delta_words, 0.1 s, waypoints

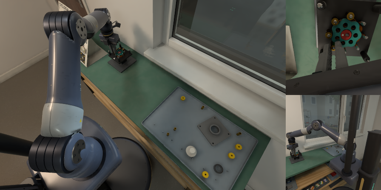R -233 586 697, 1 100 0, 91 -1 -40, 10. Base. Camera 691, -6 86 51, 100 7 0

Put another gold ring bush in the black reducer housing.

R down 2 close 10 B501500500
